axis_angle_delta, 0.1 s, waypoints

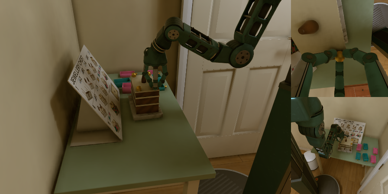R 306 319 952, -1 0 -100, -91 -42 1, 16, tips 0 -15 152, 14 8 152, -16 9 152. Base. Camera -321 776 1331, 73 -48 -49, -55 -83 -1

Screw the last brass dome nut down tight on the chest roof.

position: 0.0 0.1 0.0; rotation: 0.00 0.00 -1.00 38.7; gripper: 0.2; thumb: 0.0 1.3 -0.6; index: -1.5 -0.9 -0.8; middle: 1.6 -1.0 -0.9
base: 0.0 0.0 0.0
